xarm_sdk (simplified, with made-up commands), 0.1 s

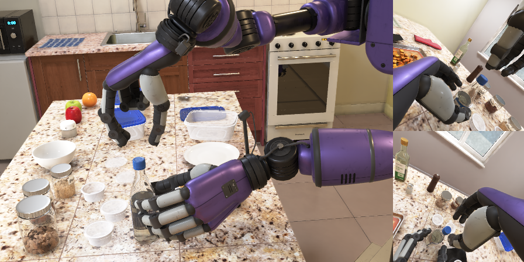R 1020 -390 300, 0 0 -100, 53 -85 0, 52, tips 27 43 217, 41 120 219, 11 122 219, -17 70 116, -37 68 104. L 1014 -358 138, 32 -88 -36, -94 -35 1, 79, tips 27 -29 218, 36 -134 219, 7 -135 219, -22 -135 213, -48 -138 191. Camera 1606 408 740, -64 -65 -41, -70 71 -4
right.set_servo_cartesian([1020.0, -390.0, 299.5, -179.9, 0.2, 32.1])
right.set_gripper_position(261)
right.move_thumb(26.6, 43.4, 217.5)
right.move_index(41.3, 119.9, 219.3)
right.move_middle(10.7, 122.4, 218.8)
right.move_ring(-17.2, 70.5, 115.6)
right.move_little(-37.4, 68.4, 104.3)
left.set_servo_cartesian([1014.4, -358.3, 137.6, 179.0, -69.1, -68.8])
left.set_gripper_position(401)
left.move_thumb(26.5, -28.5, 217.8)
left.move_index(36.5, -133.6, 219.5)
left.move_middle(7.2, -134.5, 219.3)
left.move_ring(-21.6, -135.0, 212.8)
left.move_little(-48.1, -138.3, 190.9)

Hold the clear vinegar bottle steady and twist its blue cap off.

right.set_servo_cartesian([1020.1, -390.0, 292.5, -179.9, 0.3, 32.1])
right.set_gripper_position(249)
right.move_thumb(25.8, 44.6, 217.5)
right.move_index(41.3, 118.5, 219.3)
right.move_middle(10.8, 121.4, 218.8)
right.move_ring(-17.3, 70.5, 115.6)
right.move_little(-36.4, 68.0, 104.4)
left.set_servo_cartesian([1021.0, -375.2, 129.1, 179.3, -68.1, -68.1])
left.set_gripper_position(340)
left.move_thumb(26.5, -33.5, 217.8)
left.move_index(36.5, -129.6, 219.5)
left.move_middle(7.2, -129.5, 219.3)
left.move_ring(-21.6, -130.0, 212.8)
left.move_little(-48.1, -134.3, 190.9)
